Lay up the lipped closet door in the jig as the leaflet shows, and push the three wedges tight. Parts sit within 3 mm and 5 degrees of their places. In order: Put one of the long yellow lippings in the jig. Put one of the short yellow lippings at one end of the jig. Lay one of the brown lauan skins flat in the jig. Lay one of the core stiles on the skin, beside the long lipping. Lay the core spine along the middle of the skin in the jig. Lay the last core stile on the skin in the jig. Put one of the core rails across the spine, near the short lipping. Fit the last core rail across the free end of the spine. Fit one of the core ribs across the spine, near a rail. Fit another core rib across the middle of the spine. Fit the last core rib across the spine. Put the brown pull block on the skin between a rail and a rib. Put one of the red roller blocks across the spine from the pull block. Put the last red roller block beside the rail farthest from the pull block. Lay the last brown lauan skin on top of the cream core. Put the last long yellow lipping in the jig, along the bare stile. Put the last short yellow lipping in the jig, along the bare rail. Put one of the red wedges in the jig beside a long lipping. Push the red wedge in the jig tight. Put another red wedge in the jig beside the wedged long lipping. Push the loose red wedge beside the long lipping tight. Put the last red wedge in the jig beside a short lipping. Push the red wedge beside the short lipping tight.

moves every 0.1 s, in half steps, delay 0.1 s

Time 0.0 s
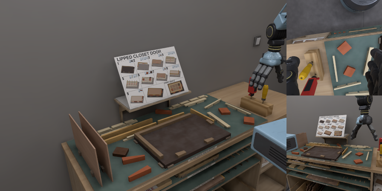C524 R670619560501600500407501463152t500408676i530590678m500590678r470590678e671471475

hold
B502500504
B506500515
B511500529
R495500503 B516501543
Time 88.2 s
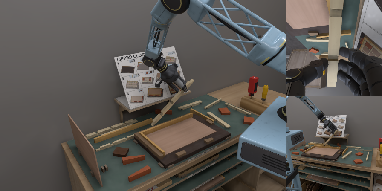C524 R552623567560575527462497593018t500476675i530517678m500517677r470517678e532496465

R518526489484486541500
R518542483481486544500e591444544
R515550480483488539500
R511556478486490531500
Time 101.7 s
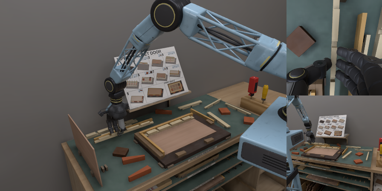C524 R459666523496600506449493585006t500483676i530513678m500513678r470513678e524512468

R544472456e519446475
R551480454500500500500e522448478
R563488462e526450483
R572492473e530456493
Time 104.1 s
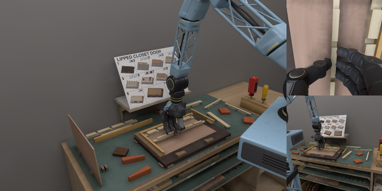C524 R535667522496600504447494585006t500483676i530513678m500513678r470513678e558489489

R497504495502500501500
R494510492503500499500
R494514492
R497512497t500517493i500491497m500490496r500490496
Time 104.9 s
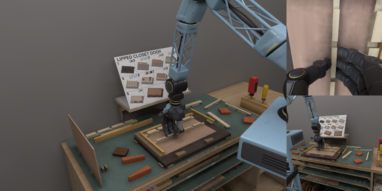C524 R534670521497600505447494585009t500482676i530514678m500514678r470514678e556491489

Rt500499500
Rt500497500i500503500m500503500r500503500
Rt500493500i500507500m500507500r500507500
Rt500492500
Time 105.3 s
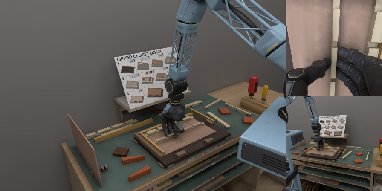C524 R534670521497600505447494585012t500481676i530516678m500516678r470516678e555491489

Rt500492500i500504500r500504500
Rm500501500
Rt500495501
hold
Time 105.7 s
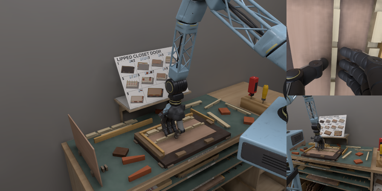C524 R534670521497600505447494585023t500475675i530521678m500521679r470521678e555491489

hold
R487478496t500501501i500501500m500501500
R470458490t500502501
R447454483499498502500t500503500
R430462477
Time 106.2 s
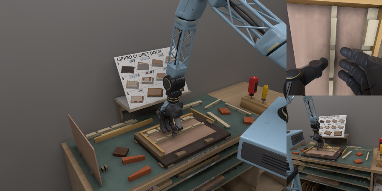C524 R529665520496600505447494585024t500475676i530522678m500522679r470521678e555487485

R420470476499500502500
R414476474
R409482475
R407488476499500502500
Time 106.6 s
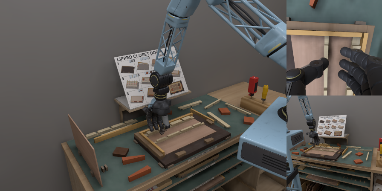C524 R512658515495600505447493585023t500476676i530522678m500522679r470521678e549485475

R412494480
R419498484501500503500
R418502486
R412506486501498504500
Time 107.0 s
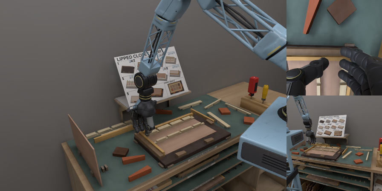C524 R493657511494600505447493585023t500476676i530522678m500522679r470521678e540488467

R413510490
R417508498499500504500
R420508505
R422508512
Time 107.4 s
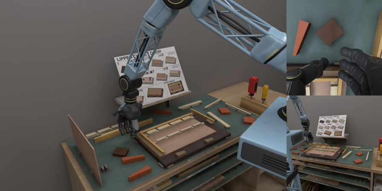C524 R475659509493600504447492584023t500476676i530522678m500522679r470521678e532495463

R420510520501500504500
R415512527
R420510526501500504500
R425508524
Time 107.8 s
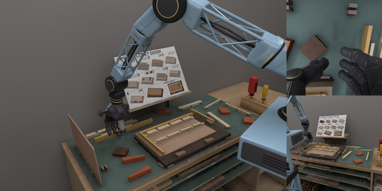C524 R457662514491600504447492585023t500476676i530522678m500522679r470521678e525505464

R422506527501500504500
R414508531
R417508530501498504500
R427506522
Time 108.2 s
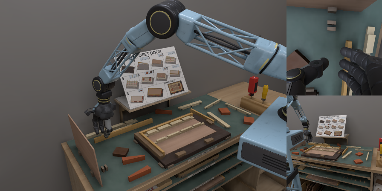C524 R442663519490599504448491585023t500476676i530522678m500522679r470521678e519518465

R441508519501500504500
R455514515
R473514510
hold
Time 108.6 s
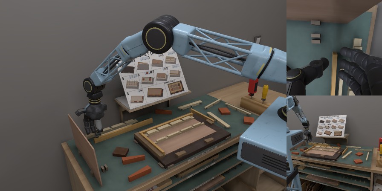C524 R427666524488599504447490584023t500476676i530522678m500522679r470521678e515531467

hold
R501496498499500502500
hold
hold
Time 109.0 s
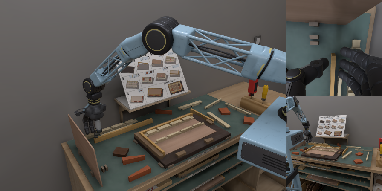C524 R427666524488599504447490584023t500476676i530522678m500522679r470521678e515532468

R504520508
R504540512
R503550509
R501540503
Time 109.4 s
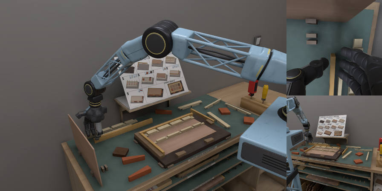C524 R427672526488599504447490584023t500476676i530522678m500522679r470521678e515536469

R503522499502500501500
hold
hold
Rt500502500i500498500m500497500r500498500
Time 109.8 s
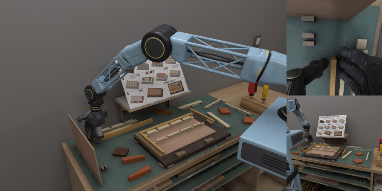C524 R427676525488599505447489584023t500476676i530522678m500522679r470521678e514540470

R500500500t500505500i500495500m500494500r500494500
Rt500505500
Rt500505500i500495500m500494500r500494500
Rt500505500i500495500m500494500r500494500
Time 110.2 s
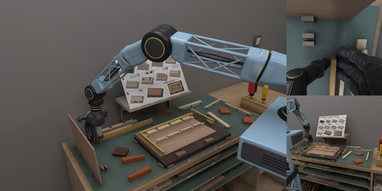C524 R427676526488599505447489584014t500480676i530518678m500517679r470516678e514540470

Rt500505500i500495500m500494500r500494500
Rt500501500i500495500m500494500r500498500
Ri500494500m500499499r500500499
Rt500500499i500494500
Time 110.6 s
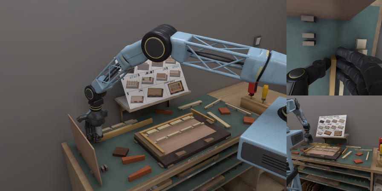C524 R427676526488599505447489584009t500481677i530512678m500513680r470513679e514539469

Rt500503499i500499500m500496499r500497499
Rt500506498i500500499m500494498r500495499
Rt500509497i500499498m500492498r500494498
Rt500511496i500498498m500492497r500494498
Rr500494498
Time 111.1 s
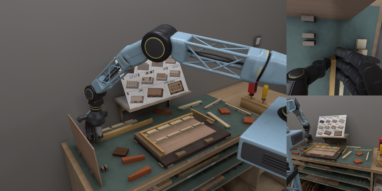C524 R427676526488599505447489584008t500481676i530509677m500513679r470513678e514539470

hold
hold
R508500490
R513498479
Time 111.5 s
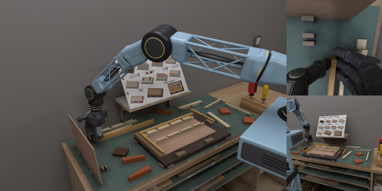C524 R427676525488599505447489584007t500482676i530508676m500513679r470512678e514540470

R518498472
R518498472
R517498474
R516500476t500507498m500494498r500496499
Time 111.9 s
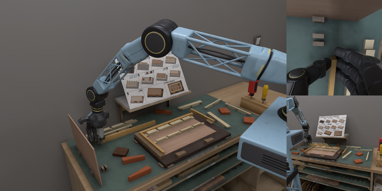C524 R430676521487599505447489584007t500482676i530508676m500513679r470512678e514534467

R509498486t500502499m500498499r500499499
Rt500499500m500501500r500501500
R502500501i500501500
Rt500499500i500502500m500501500r500501500
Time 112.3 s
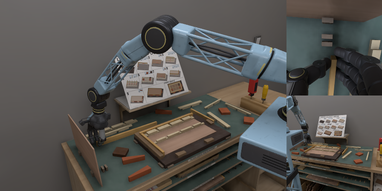C524 R433675517487599505447489584009t500482676i530508676m500514679r470513679e514531466

Rt500499500r500501500
Rt500497499i500504500m500503499r500503499
Rt500493499i500509500m500507499r500508499
Ri500511501m500507499
Rt500497500r500506500
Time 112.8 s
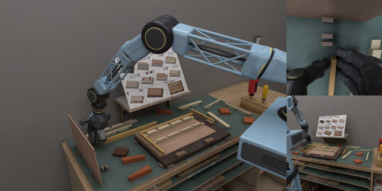C524 R433675517487599505447489584015t500478676i530512676m500517679r470516678e514531466

Ri500506502
Rt500501500i500503501
Rt500501500
hold
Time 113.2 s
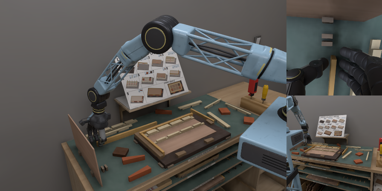C524 R433675517487599505447489584023t500475676i530521678m500522678r470522678e514531466

hold
R499482504
R499466508501500498500t500498500i500503500m500502500r500502500
R499462516t500495500i500506500m500506500r500506500
R496468526499500497500t500491500i500509500m500509500r500509500
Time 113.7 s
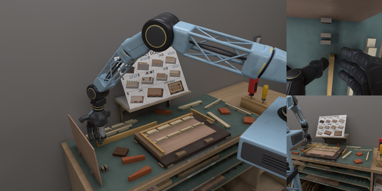C524 R433672518488599505447489584023t500476676i530522678m500522678r470522678e515529465

R493476535499500496500t500489500i500511500m500511500r500511500
R491484539500500494500t500488500i500512500m500512500r500512500
R488492538t500488500i500512500m500512500r500512500
R485500539499500496500t500487500i500512500m500512500r500512500
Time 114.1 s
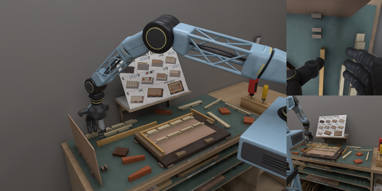C524 R432667525491599505447491584045t500465676i530533678m500533678r470533678e515531468

R482504541500502494500t500487500i500512500m500512500r500512500
R479508537502502492500t500487500i500512500m500512500r500512500
R479512531502500494500t500490500i500510500m500510500r500510500
R484516522501500496500t500493500m500506500
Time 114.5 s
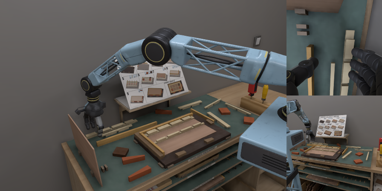C524 R427668534496600505447494585076t500450676i530549678m500549678r470549678e514543471

R494512513501500498500
hold
hold
hold
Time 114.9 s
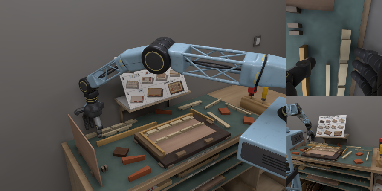C524 R426670536498600505447494585084t500445676i530553678m500553678r470553678e514552473

hold
R496512505
R496522507498500499500
R498530508
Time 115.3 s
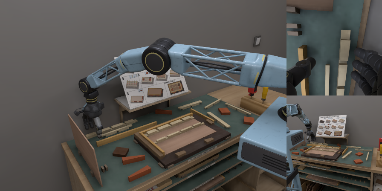C524 R425671537498600505447494585084t500445676i530553678m500553678r470553678e514553473

R499528504
R500524500
R500522500
R499514502
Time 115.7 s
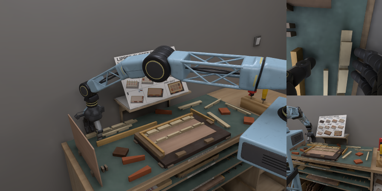C524 R425677537498600505447495585084t500445676i530553678m500553678r470553678e514561475

hold
hold
Rt500502500i500498500m500499500r500498500
Rt500505500i500495500m500495500r500495500
hold
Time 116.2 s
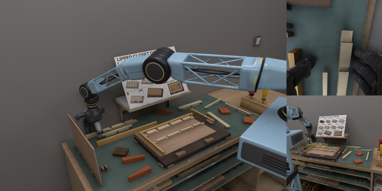C524 R425678538498600505447495585084t500445676i530553678m500553678r470553678e514562475

Rt500505500i500495500m500495500r500495500
Rt500505500i500495500m500495500r500495500
Rt500505500i500495500m500495500r500495500
Rt500505500i500495500m500495500r500495500
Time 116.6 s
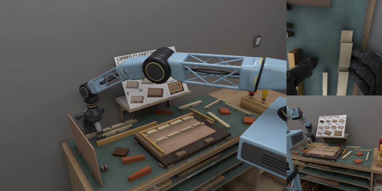C524 R425678538498600505447495585074t500450676i530547678m500547678r470547678e514562475

Rt500505500i500495500m500495500r500495500
Rt500505500i500495500m500495500r500495500
Rt500505500i500495500m500495500r500495500
Rt500505500i500495500m500494500r500495500
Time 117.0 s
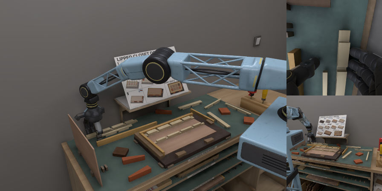C524 R425678538498600505447495585063t500455676i530542678m500542678r470542678e514562475

Rt500505500i500495500m500494500r500495500
Rt500505500i500495500m500494500r500495500
Rt500505500i500495500m500494500r500495500
Rt500505500i500495500m500494500r500495500
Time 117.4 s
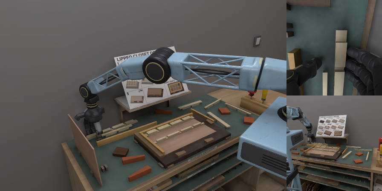C524 R425678538498600505447495585052t500461676i530536678m500536679r470537678e514562475

Rt500505500i500495500m500494500r500495500
Rt500506500i500495500m500494500r500495500
Rt500506500i500495500m500494500r500495500
Rt500506500i500495500m500494500r500495500
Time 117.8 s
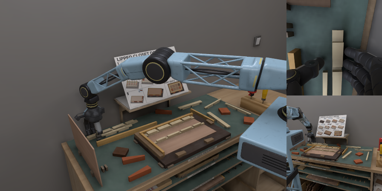C524 R425678538498600505447495585040t500466676i530530678m500529679r470531678e514562475

Rt500505500i500495500m500494500r500495500
Rt500505500i500495500m500494500r500495500
Rt500505500i500495500m500494499r500495500
Rt500505500i500495500m500493499r500495500
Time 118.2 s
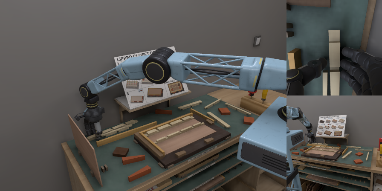C524 R425678538498600505447495585027t500472676i530525678m500523679r470525678e514562475

Rt500505500i500495500m500494500r500495500
Rt500501500i500495500m500499500r500495500
Ri500495500r500500499
Rt500500499i500495500r500500499
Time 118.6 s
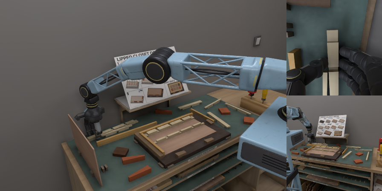C524 R425678538498600505447495585021t500475677i530519678m500519679r470521679e514562475

Ri500495500
Rt500506498i500498499m500496498r500496499
Rt500516495i500494497m500491497r500492498
Rt500524491i500490496m500488496r500488497
Rt500525489i500489495m500487495r500487496
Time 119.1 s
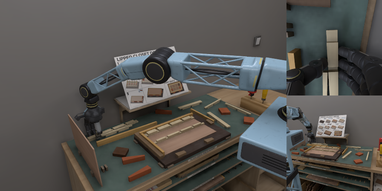C524 R425678538498600505447495585020t500475676i530516678m500518678r470521678e514562475

Rt500524490i500488495
R500502500
hold
hold
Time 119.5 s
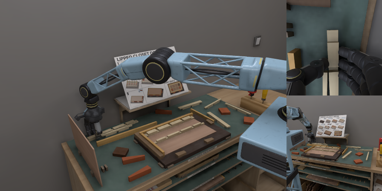C524 R425678538498600505447495585018t500477675i530516678m500518678r470520678e514563475

hold
hold
R504474499
R509446497
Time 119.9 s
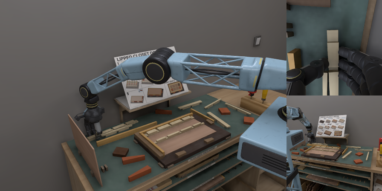C524 R425678538498600505447495585018t500477675i530516678m500518678r470520678e514563475

R521434492
R538444487
R552458477
R563466468501502498500e510394470
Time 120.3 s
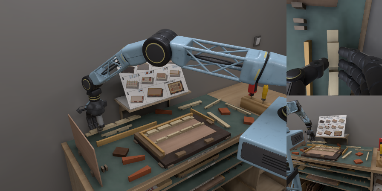C524 R431666536497600505447495585018t500477675i530516678m500518678r470520678e515544473

R570470460e512400468
R571474458e518408472
R579476457e523412474
R587476453499502497500
